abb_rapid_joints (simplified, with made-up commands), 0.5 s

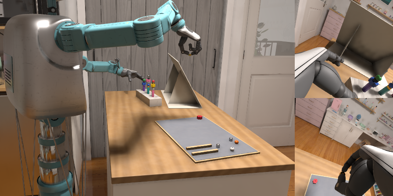R joints 105 64 -82 105 63 -91 83, 528 -378 323, 12 12 -99, 74 -68 0, 2, tips 18 34 107, 19 57 109, 7 44 67. L joints 52 14 3 34 77 -68 -6, 635 193 94, -8 -92 -37, -99 4 12, 96, tips 15 12 123, 21 -106 124, 4 -106 125. Torso joints 383. Base. Camera -360 -1256 463, 57 77 -27, 81 -59 2
T_ROB_R: MoveAbsJ [104.7,64.2,-82.5,104.7,62.8,-91.2,82.6], v10, fine, tool0;
T_ROB_R: g_MoveTo 2.2;
T_ROB_R: Set_thumb [17.9,33.5,106.5];
T_ROB_R: Set_index [18.8,57.2,108.5];
T_ROB_R: Set_middle [6.6,44.2,67.4];
T_ROB_L: MoveAbsJ [51.9,14.3,2.7,34.3,76.9,-67.7,-6.3], v10, fine, tool0;
T_ROB_L: g_MoveTo 96.0;
T_ROB_L: Set_thumb [15.2,12.0,123.1];
T_ROB_L: Set_index [21.2,-105.6,124.2];
T_ROB_L: Set_middle [4.1,-106.2,125.3];
Set_torso [382.6];
Set_base [0.0,0.0,0.0];

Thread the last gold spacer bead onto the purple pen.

T_ROB_R: MoveAbsJ [102.8,49.9,-80.8,103.2,63.7,-88.5,81.4], v300, fine, tool0;
T_ROB_R: g_MoveTo 0.0;
T_ROB_R: Set_thumb [17.8,35.2,105.0];
T_ROB_R: Set_index [19.3,53.8,106.5];
T_ROB_R: Set_middle [6.6,44.3,67.5];
T_ROB_L: Set_thumb [15.1,11.9,123.1];
Set_base [-0.3,-0.1,0.0];
